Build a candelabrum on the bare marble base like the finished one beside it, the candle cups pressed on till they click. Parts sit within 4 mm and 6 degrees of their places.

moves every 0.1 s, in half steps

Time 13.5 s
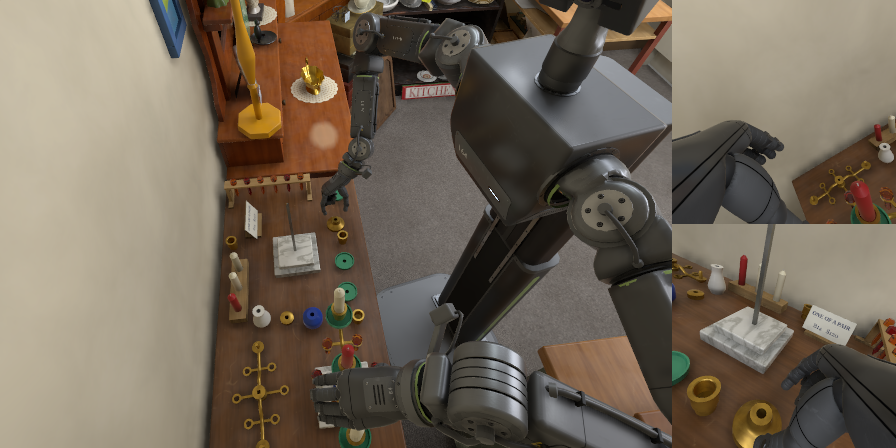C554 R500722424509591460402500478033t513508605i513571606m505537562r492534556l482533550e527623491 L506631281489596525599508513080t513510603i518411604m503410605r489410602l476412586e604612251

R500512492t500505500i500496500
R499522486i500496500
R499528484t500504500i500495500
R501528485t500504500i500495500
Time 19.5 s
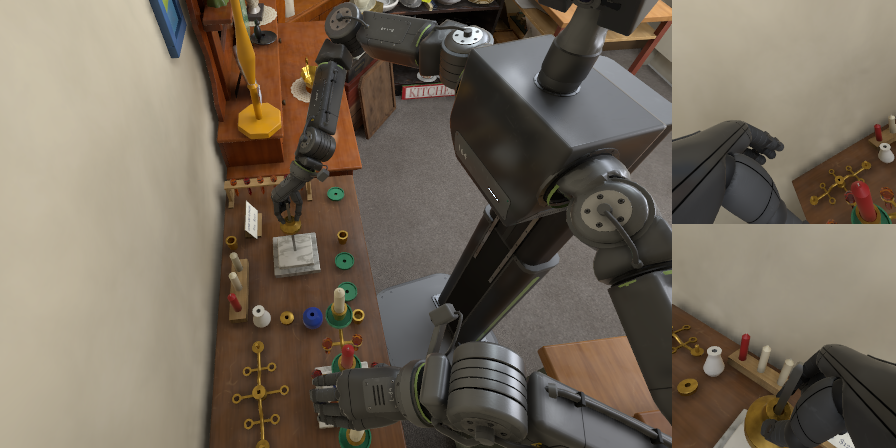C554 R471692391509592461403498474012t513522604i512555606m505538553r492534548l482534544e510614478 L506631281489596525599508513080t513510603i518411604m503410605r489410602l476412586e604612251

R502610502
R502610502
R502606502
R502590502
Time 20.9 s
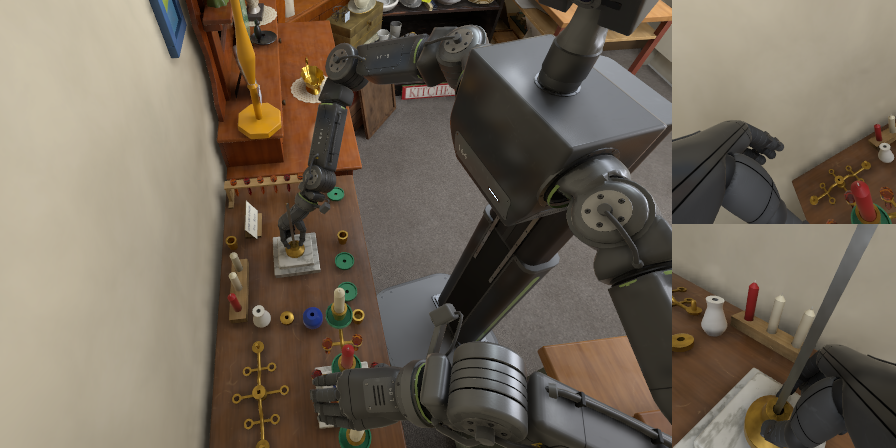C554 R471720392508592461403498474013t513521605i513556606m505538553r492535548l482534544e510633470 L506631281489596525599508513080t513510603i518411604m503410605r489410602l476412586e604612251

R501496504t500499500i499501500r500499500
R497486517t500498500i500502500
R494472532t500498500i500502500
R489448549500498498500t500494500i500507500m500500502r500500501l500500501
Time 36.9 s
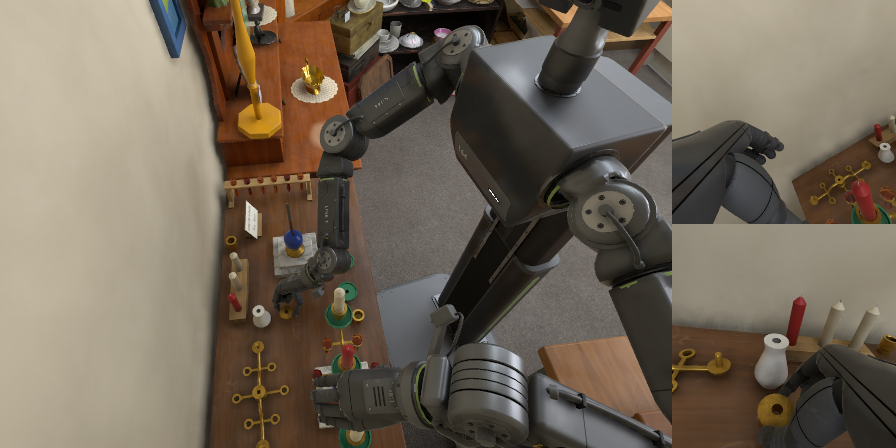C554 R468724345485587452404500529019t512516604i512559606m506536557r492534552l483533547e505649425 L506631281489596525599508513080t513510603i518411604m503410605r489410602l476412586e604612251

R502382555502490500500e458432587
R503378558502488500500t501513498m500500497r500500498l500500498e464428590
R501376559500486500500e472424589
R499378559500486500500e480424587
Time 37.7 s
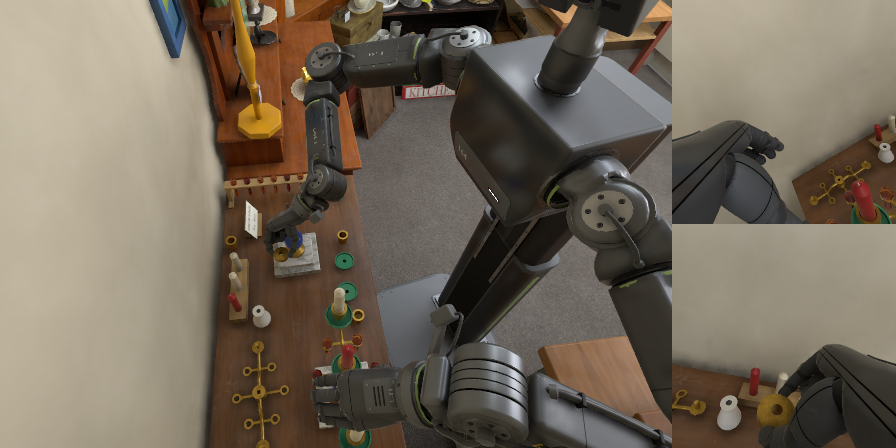C554 R468682365494587452401500512020t512516605i512559606m506537553r492534548l482534544e498623456 L506631281489596525599508513080t513510603i518411604m503410605r489410602l476412586e604612251

R501394579498478498500e534422602
R506412595498478498500m500501500r499501499l500501499e553436608
R509442612498482498500e570448613
R511468622498484498500
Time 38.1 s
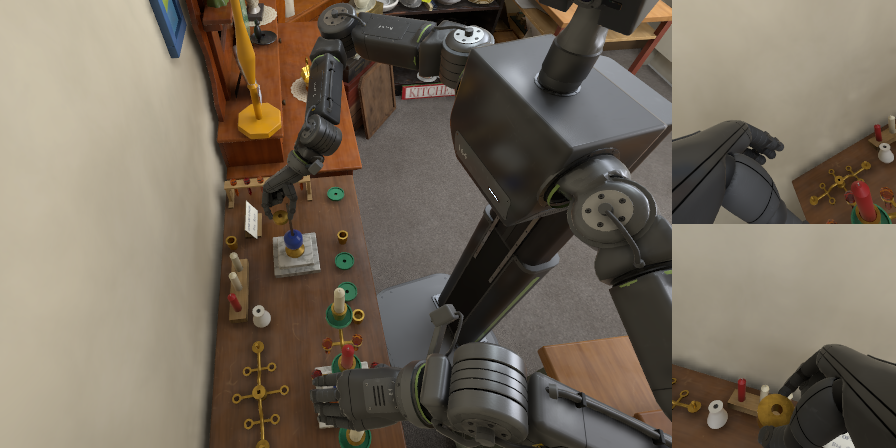C554 R469666381501587450400500499020t512516605i512559606m506538553r491535547l482535543e506611475 L506631281489596525599508513080t513510603i518411604m503410605r489410602l476412586e604611251

R511490612498488498500
R509504592500490500500
R507510558
R506514531500494502500
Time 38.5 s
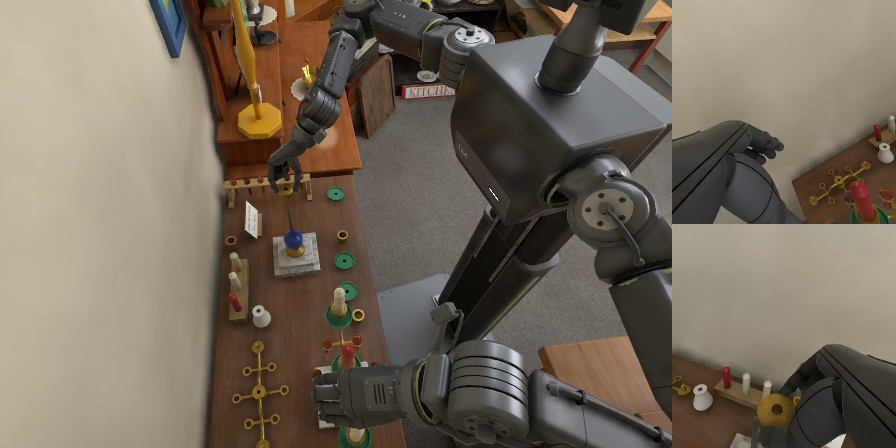C554 R471665398504587450400500493020t512516605i512559606m506538553r491535547l482535543e520608489 L506631281489596525599508513080t513510603i518411604m503410605r489410602l476412586e604612251

hold
R503504504500498500500
R502500502
hold
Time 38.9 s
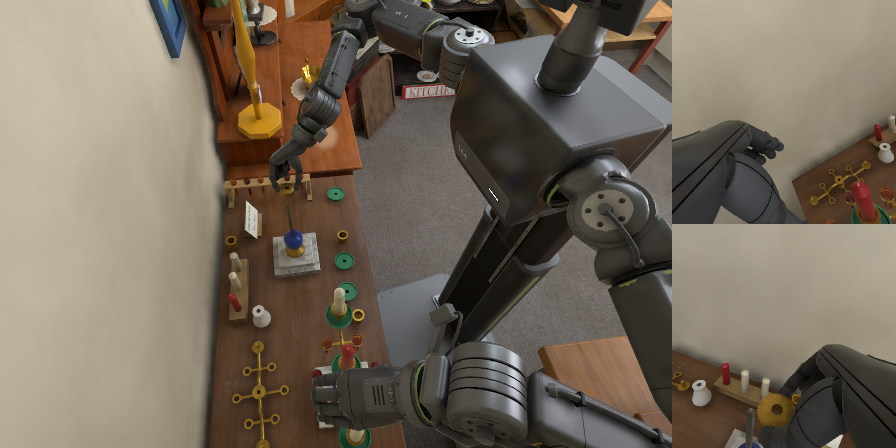C554 R471667399504587450400500491020t512516605i512559606m506538553r491535547l482535543e521608490 L506631281489596525599508513080t513510603i518411604m503410605r489410602l476412586e604612251

R502498502
R502498498
R501500482
R502504465
R501510461
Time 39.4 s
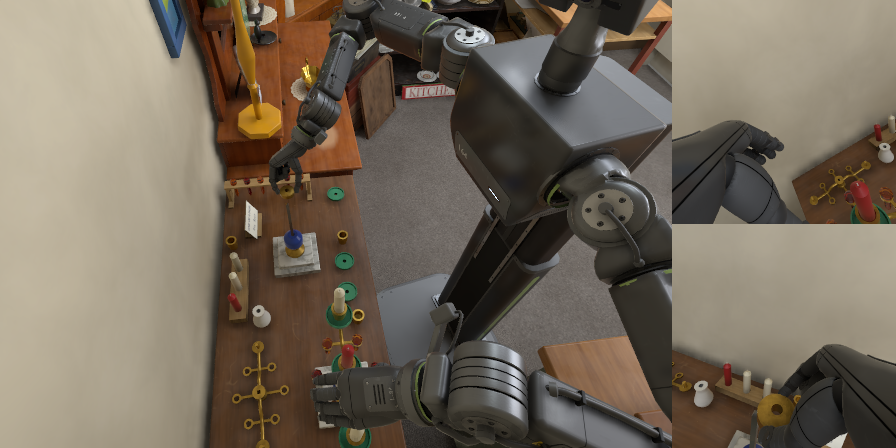C554 R471667396504587450400500491020t512516605i512559606m506538553r491535547l482535543e519609488 L506631281489596525599508513080t513510603i518411604m503410605r489410602l476412586e604612251

R502518469
R503528483
R503540493
R502566500
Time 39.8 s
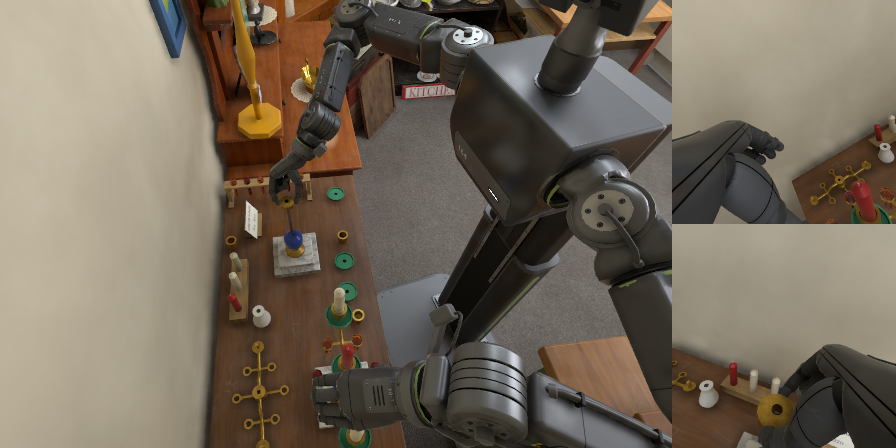C554 R471672392505587450400500491020t512516605i512559606m506538553r491535547l482535543e515611485 L506631281489596525599508513080t513510603i518411604m503410605r489410602l476412586e604612251

R502590502e485538476
R502610502t500513497r500501500e485546472
R502616502
R502606502502500500500
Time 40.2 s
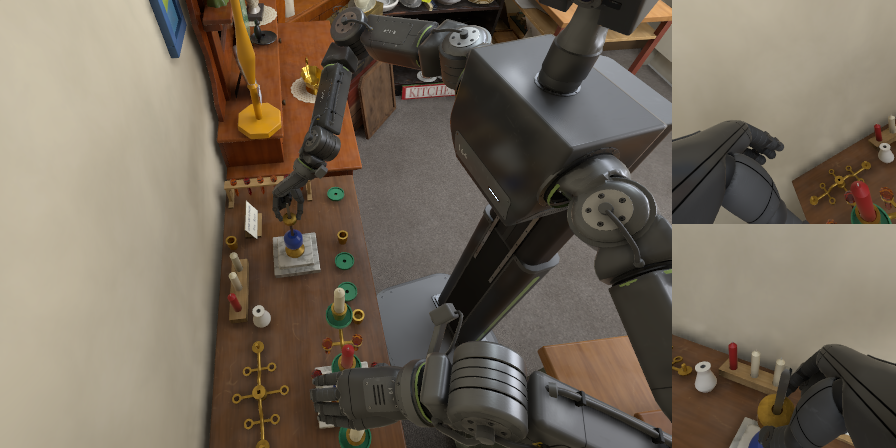C554 R471690392505586450400500491020t512516604i512559606m506538553r491536547l482535543e513619480 L506631281489596525599508513080t513510603i518411604m503410605r489410602l476412586e604611251

R502590502
R504562501
R504536501
R502514502
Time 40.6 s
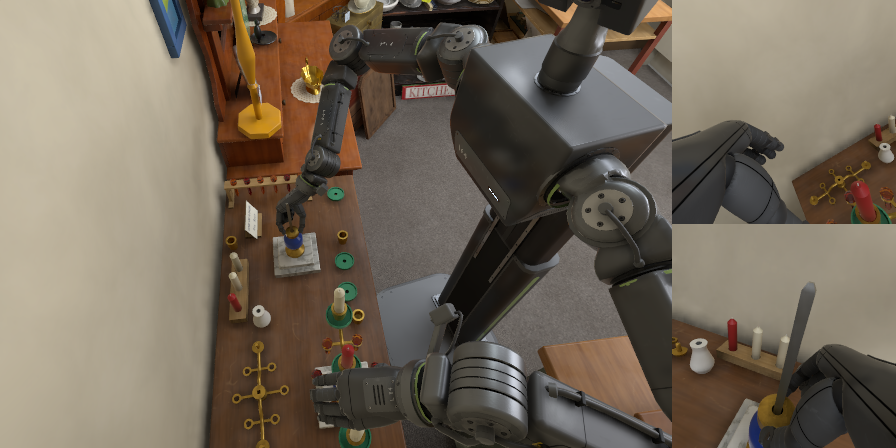C554 R471703392505587451400501491020t512516604i512559606m506538553r491536547l482535543e512626477 L506631281489596525599508513080t513510603i518411604m503410605r489410602l476412586e604611251

hold
R500500502
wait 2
Rt500506499i501493499
R501498504t500501500i500499500
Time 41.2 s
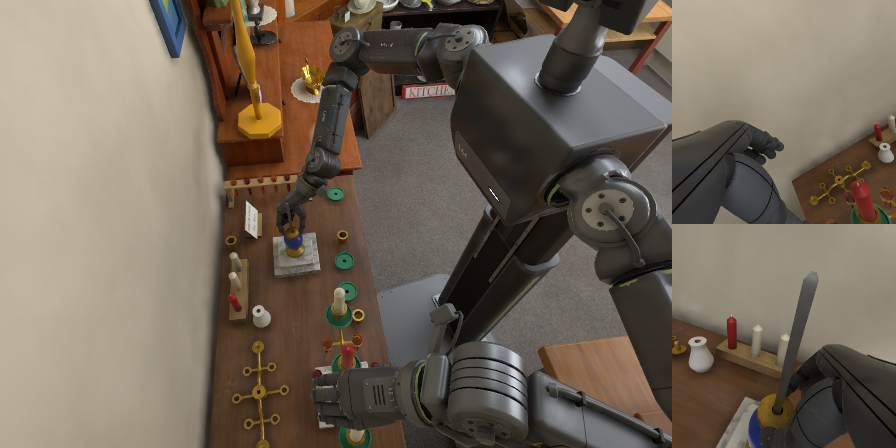C554 R471704392505587451400501491021t512516604i512559606m506538553r491536547l482535543e512627477 L506631281489596525599508513080t513510603i518411604m503410605r489410602l476412586e604611251

Rt500499500i500501500
R501496506t500499500i500502500
R501488516t500498500i500502500
R502478530500502500500t500497500i500503500
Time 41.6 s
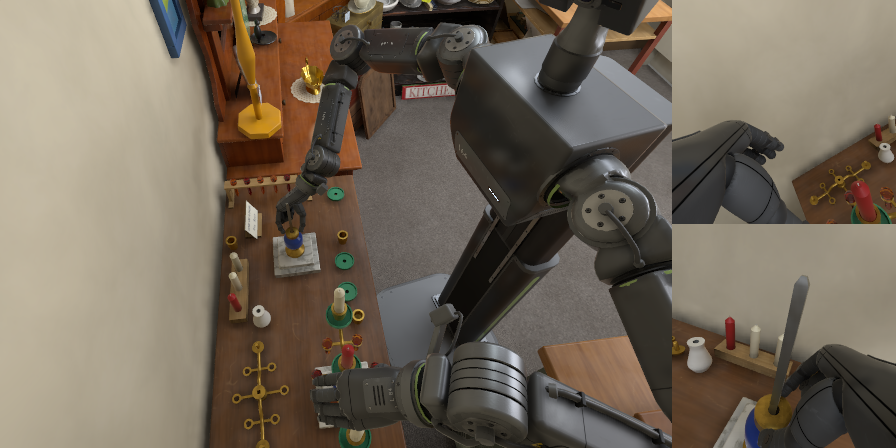C554 R470703394505587451400501492024t512514604i512562606m506538553r491536547l482535543e513626478 L506631281489596525599508513080t513510603i518411604m503410605r489410602l476412586e604611251

R516464544500510500500t500492500i500509500m500499503r500498502l500499503
R539458545502518500500t501494500m500498506r500498503
R572462527504522499500t501497500i501506500m500498506r500499505l501498505e527482534
R596472500504520499500m500500506r500500503l500500503
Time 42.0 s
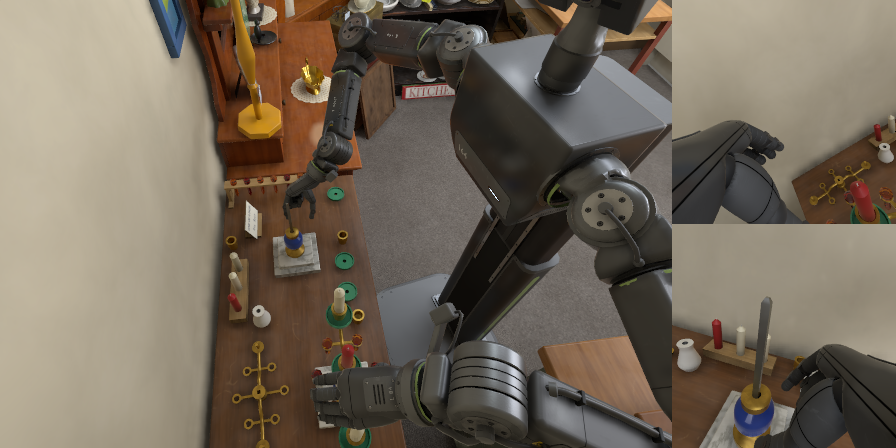C554 R478696400500588452400501502033t512508604i512570606m506536559r491534551l482533547e518622484 L506631281489596525599508513080t513510603i518411604m503410605r489410602l476412586e604611251

R596484457504514501500r500500502l500500502
R575494423r500500502l500500501
R535500396m500500501l500500501e445554413
R498502384502500500500r500500502e436546396
